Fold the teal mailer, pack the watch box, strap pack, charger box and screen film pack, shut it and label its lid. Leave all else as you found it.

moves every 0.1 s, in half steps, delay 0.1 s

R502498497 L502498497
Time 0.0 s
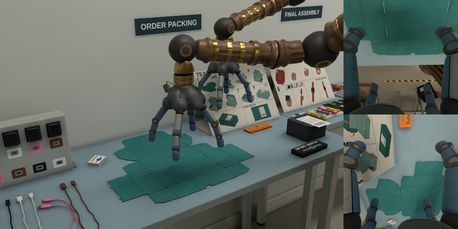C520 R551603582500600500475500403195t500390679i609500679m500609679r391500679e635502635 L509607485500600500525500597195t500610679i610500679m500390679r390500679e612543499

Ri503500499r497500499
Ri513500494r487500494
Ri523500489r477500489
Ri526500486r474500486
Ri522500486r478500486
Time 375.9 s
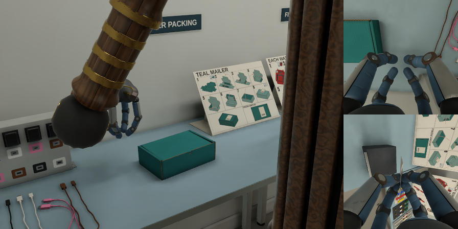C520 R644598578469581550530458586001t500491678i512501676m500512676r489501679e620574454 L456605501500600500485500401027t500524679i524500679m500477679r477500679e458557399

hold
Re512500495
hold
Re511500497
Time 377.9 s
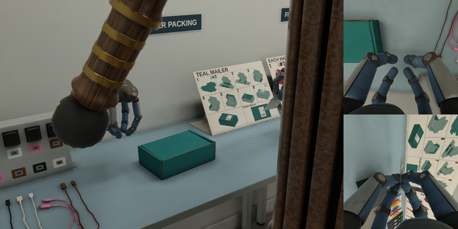C520 R605599570466578553531455584001t500491678i512501676m500512675r489501679e631570431 L456605501500600500485500401027t500524679i524500679m500477679r477500679e458557399

R396498490517494511500
R397498488517494511500m498487492
R398500487517494511500
R397500484517496511500
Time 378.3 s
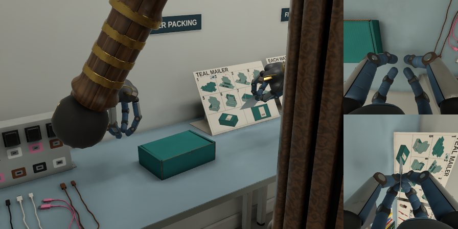C520 R582598568459568560531449580001t500491678i512501676m500512675r489501679e633568425 L456605501500600500485500401027t500524679i524500679m500477679r477500679e458557399

R400502479515496510500
R400502474513496510500
R403504469510496506500
R404506463507498504500e494500499
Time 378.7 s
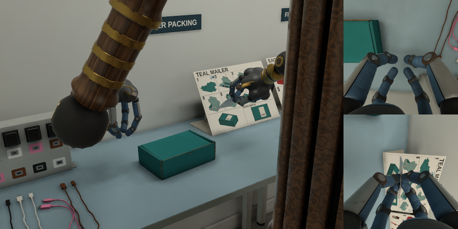C520 R559599564453559566533443575001t500491678i512501676m500512675r489501679e632567422 L456605501500600500485500401027t500524679i524500679m500477679r477500679e458557399

R405506457e502502505
R408508451e496502507
R414512445e500504509
R417514440e503504511
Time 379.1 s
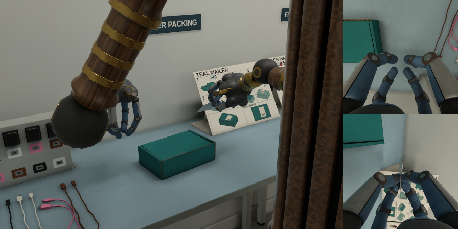C520 R538600555451556567534441573001t500491678i512501676m500512675r489501679e631567422 L456605501500600500485500401027t500524679i524500679m500477679r477500679e458557399

R421518433e503504511
R426520431e503504511
R434522429e505504512
R442524431e501502507
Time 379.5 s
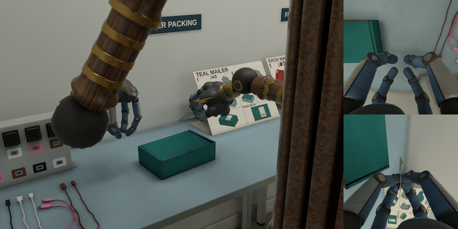C520 R520604541451556567534441573001t500491678i512501676m500512675r489501679e632568424 L456605501500600500485500401027t500524679i524500679m500477679r477500679e458557399

R453530437e501502507
R464532446e504504514
R482522467e505504512
hold
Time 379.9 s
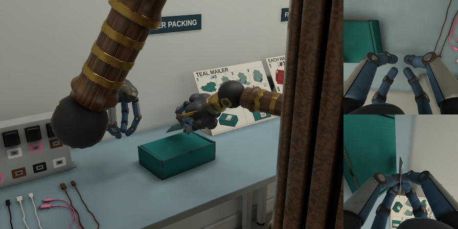C520 R509611527451556567534441573001t500491678i512501676m500512675r489501679e632568426 L456605501500600500485500401027t500524679i524500679m500477679r477500679e458557399

R502498501
hold
hold
hold
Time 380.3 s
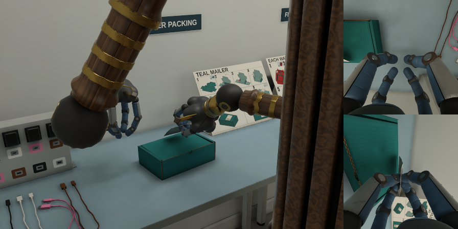C520 R508612526451556567533441574001t500491678i512501676m500512675r489501679e632569426 L456605501500600500485500401027t500524679i524500679m500477679r477500679e458557399

R503512499503500502500 L517504514497500498500
R503524499505500503500 L533508532491500495500e478484547
R504528500504498505500 L539510540490500492500e463470558
R504524500 L535510540492500493500e460466556
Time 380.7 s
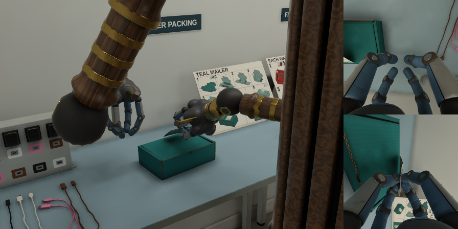C520 R508614526451554568534440572001t500491678i512501676m500512675r489501679e632569425 L459606504502600497485498401027t500524679i524500679m500477679r477500679e456556404

R505522496503500502500 L534510537492500493500e467468555
R506520494503500502500 L535508536492500493500e484476558
R508520490503500502500e504498497 L537508537492500493500e500484557
R509518491e508500502 L537510537492500493500e506490558
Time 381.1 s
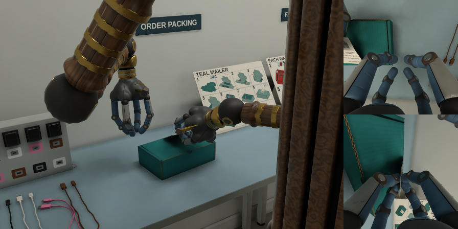C520 R508619526449551569535439571001t500491678i512501676m500512675r489501679e633568424 L466609512507599490485491402027t500524679i524500679m500477679r477500679e450550416

R508516490501500503500e507500499 L537510537492500493500e509490558
R509512491 L538510539494500494500e512488557
R507506495502500501500 L553514545497500496500e518492558
L569518550e526494560
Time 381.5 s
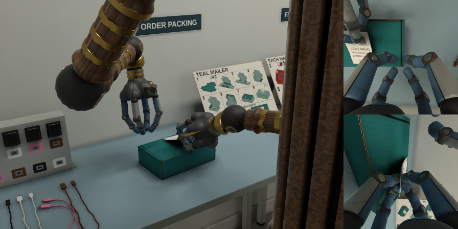C520 R509623524448550570536439571001t500491678i512501676m500512675r489501679e634567423 L474611520511598484484486402027t500524679i524500679m500477679r477500679e451547429

L572522547
L565522543
R501500498i491496495 L558524535
L549524527
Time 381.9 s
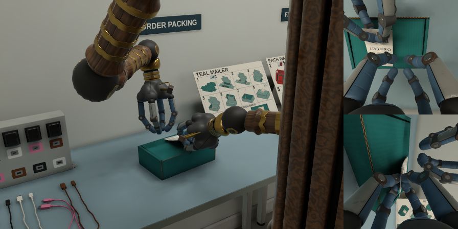C520 R510623524449550570536438570001t500491678i512501676m500512675r489501679e634567423 L488616531512598483484485402027t500524679i524500679m500477679r477500679e458546441

L543524522
L540526515
L529526509
L518522505
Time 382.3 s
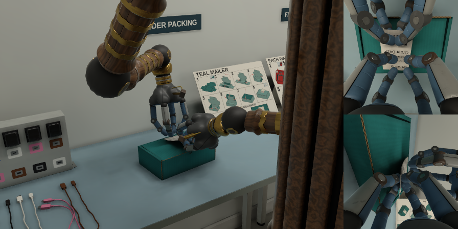C520 R509623524449550570536438570001t500491678i512501676m500512675r489501679e634567423 L498622536512598483484485402027t500524679i524500679m500477679r477500679e463546447

L508520502
L503518499
hold
Ri491497495 Lt500501500m498497502r497498502
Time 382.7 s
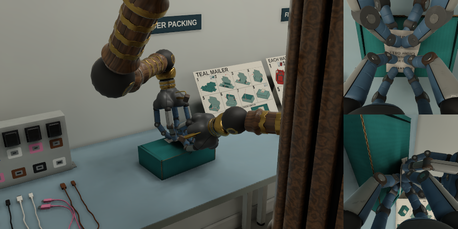C520 R510623524449550570536438570001t500491678i512501676m500511675r489501679e634567423 L500626538512598484484486402025t500523679i524500679m502479677r479502677e465547449

hold
Lm497496502r496498502
Ri503500500m500503500
Lm496495503r495497503
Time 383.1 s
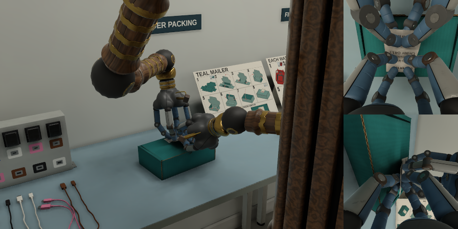C520 R510623524449550570536438570001t500491678i512501676m500511675r489501679e634567423 L500626538512598484484486402025t500523679i524500679m502479677r479502677e465547448

Ri503500500m500503500 Lm496494503r494496503
Ri503498500m499503500r519498488
Ri503497500m498503500 Lt500502501r493496504
Ri503496500m497503500 Lm495493504
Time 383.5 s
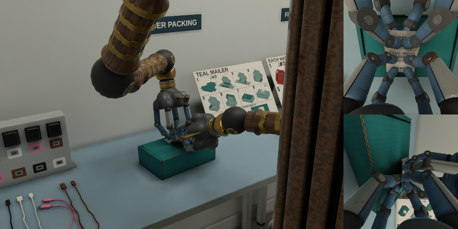C520 R509623524449550570536438570002t500493677i515502676m501515676r490503679e634567423 L500626538512598484484486402025t500523678i524500679m501478677r478501677e465547448

Ri503495500m496503500 Lr493495504
Lm495492504r492495504
L500512496
Lm495491504r491495504
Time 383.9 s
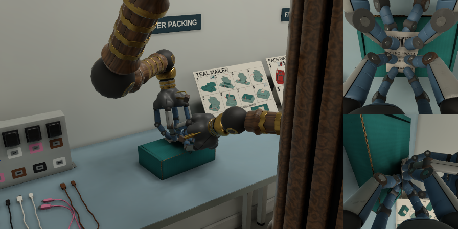C520 R509623524449550570536438570006t500494677i520499677m499519676r490504679e634567423 L500625538512598484484486402026t500524679i524500679m501478678r478501678e465547448

hold
Lr491494504
Lt500502501m494490504r490494505
R504498497
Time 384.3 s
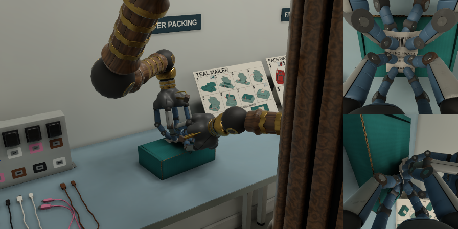C520 R509623524448550570536438570006t500494676i520498677m498520676r490504679e634567423 L500625538512598485484487402026t500524679i524500679m501478678r478501678e465547448

R507498492 Lr489494505
R512498486 Lm494489505r489494505
R516498479e516494488
R520496472i503505500m504503500e523492488 Lt500501500m493489505r488494505
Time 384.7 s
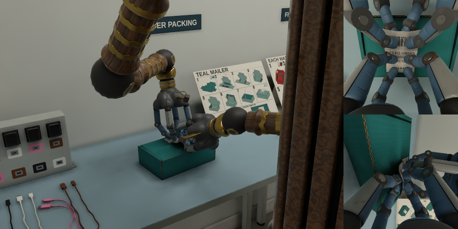C520 R510624523449550570536438570007t500494677i521497677m498520676r490503679e634567422 L500625538512598484484486402027t500525679i524500679m501478678r478501678e465547448

R521496470m505503500e522492485 Lt500499499m495488505r487495505
R521496470498500499500i503505500m505503500 Lm497488505r487498505e498496508
R521498470497500498500i503501500m501503500e523492492 Lm499488505
R522500469494500494500i503499500m499503500e528492495 Lr488499505
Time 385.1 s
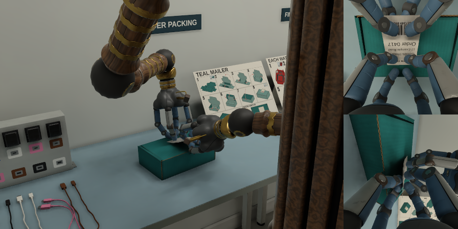C520 R514623518448550570536439571008t500495676i523502677m502523676r491506678e639565419 L500625538512598485484487402028t500525679i524500679m496477678r477497678e465547448

R530502457490500492500i503498500m498503500e536490493 Lm501488505r487500505
R539510446487500490500i503498500m498504501e540486486 Lm501488505r487501505
R533520457487500490500i504499500m499505501e524490493 Lm502487505r487501506
R518534476485502490500i505499501m499506502 Lr486502506
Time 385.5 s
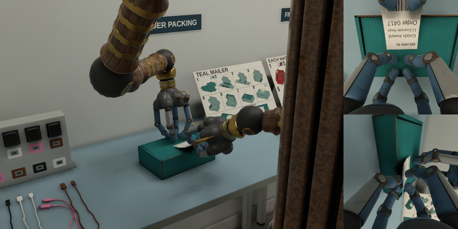C520 R521624508451557566532442575011t500496676i526501677m501526676r491506678e647563417 L500625538512598485484487402028t500524679i524500679m497477678r477497678e464546448

R504548493487502490500i505500502m500506502 Lm503487506
R497554505492500493500i506500502m500506502 Lm504487506r486503506
R493542512i505500501m500505501 Lr485504506
R490522513498500499500i505500501m500504501 L501512494499500502500m505486506r485504506
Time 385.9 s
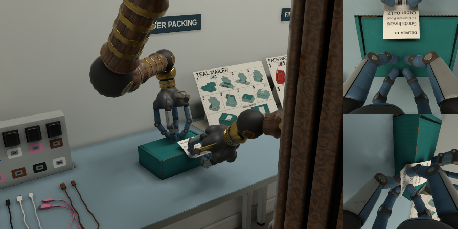C520 R523634506455566561529446579017t500496675i532500678m500533678r491506678e646564419 L500625538512598485484487402027t500524679i524500679m497477678r478497678e464546449

Ri504500500 L499514493510500508500r484504506
R499502502i506501502m501506502 L497516489521500516500m505485506r484504506
Ri507502502m502507502 L496516486521500516500
Ri508502503m502508503 L498516483515500510500r485503506
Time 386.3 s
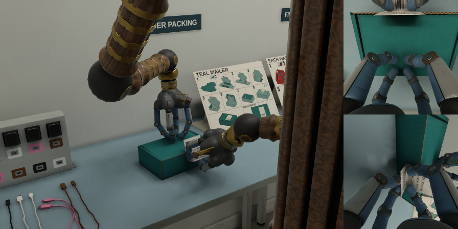C520 R522637507456566561529447579018t500496675i534500677m500534678r491506678e644565421 L499626538505600493485494401028t500524679i524500679m501477679r477500678e464549443

L503516479506500506500
Rm502508502 L510516469
Ri508502502 L522516457r490505504
L531518449m503496502
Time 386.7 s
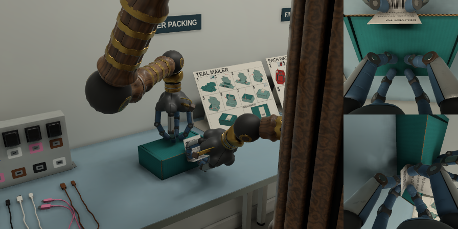C520 R522637507456566560529447580019t500496675i535500678m500535678r491506678e644565421 L500625534499600503485503401039t500524679i524500679m498466682r469498682e465554433

L536520444m505502500r497506502e512520470
L534520448m506506499r501506500e510516474
L527518460m505509498r504507499
L518512476m503509497r507508499
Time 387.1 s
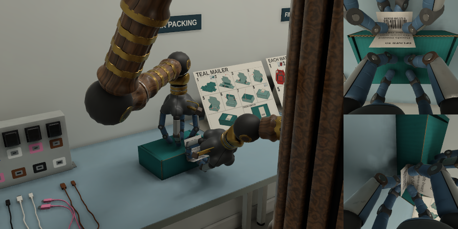C520 R522637507456566560529447580020t500496675i535501677m500536677r491506678e644565421 L505625525498600503485503401040t500524679i524500679m501465683r465497683e466557427

L509498491m503509497r508507498
L503484506m501507497r508505498
Ri500499501m499500501 L493482533m498504498r506500498
Ri496497500m498496500 L487490557m497501499r504496498
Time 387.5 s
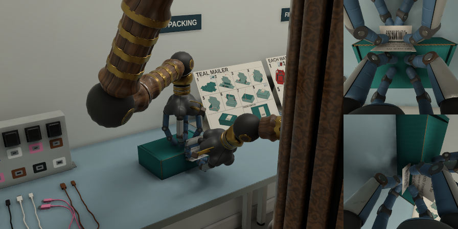C520 R522637508456566560529447580025t500496675i540502679m501541679r491506678e644565421 L507625524499600501485501401030t500524679i524500679m504475680r473505681e467558428

Rm497495500 L483496568m497500500r502495499
Ri498499500m499497500 L483498564
Rm500499500 L489504540
Rm501501500 L497512514e498490512
